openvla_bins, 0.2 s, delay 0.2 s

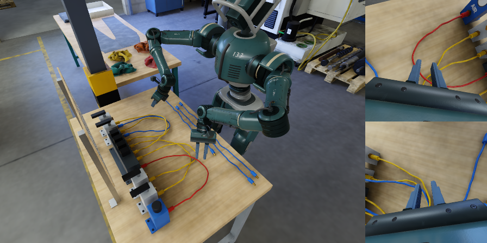R -167 -107 1221, -45 51 73, 44 -59 68, 25. L 84 159 940, -8 96 25, -100 -8 1, 25. Base. Camera 870, -2 -71 -70

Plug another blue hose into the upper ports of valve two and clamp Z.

128 104 158 130 146 143 57 139 114 146 128 115 111 57 128 128 128
